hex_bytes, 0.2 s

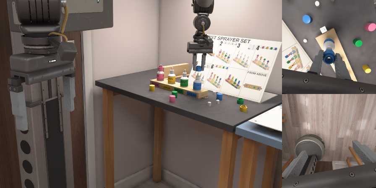R -180 217 571, 0 100 0, -52 0 -86, 110. L 275 310 1440, 0 100 0, -100 0 -7, 27. Base. Camera 447, 0 29 96, 100 -1 0

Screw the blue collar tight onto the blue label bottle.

800800800800800800000800806833800800800FFF800800800
